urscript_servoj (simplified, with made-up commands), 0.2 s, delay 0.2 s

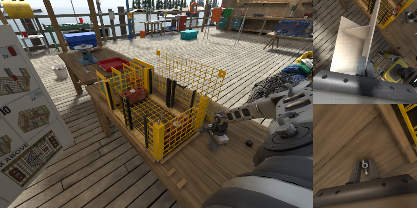R joints 34 79 -85 68 -77 40 -81, 266 -586 733, 0 0 -100, 90 -44 0, 23. L joints 116 43 -65 105 -62 104 18, 362 128 1300, 19 -29 -94, -83 -56 0, 3. Torso joints 468. Base. Head -40 36. Camera 107 -56 1357, 62 -52 -59, -64 -77 0
right: servoj([0.5889, 1.3846, -1.4830, 1.1894, -1.3456, 0.6990, -1.4218])
right: rq_move(201)
left: servoj([2.0263, 0.7533, -1.1392, 1.8296, -1.0857, 1.8173, 0.3097])
left: rq_move(249)
set_torso([0.468])
set_base([0.000, 0.000, 0.0000])
set_head([-0.6984, 0.6284])

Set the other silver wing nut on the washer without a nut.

right: servoj([0.5891, 1.3832, -1.4823, 1.1864, -1.3445, 0.7000, -1.4241])
right: rq_move(221)
left: servoj([2.0287, 0.7521, -1.1388, 1.8292, -1.0864, 1.8193, 0.3100])
left: rq_move(255)
set_base([0.000, 0.000, 0.0004])
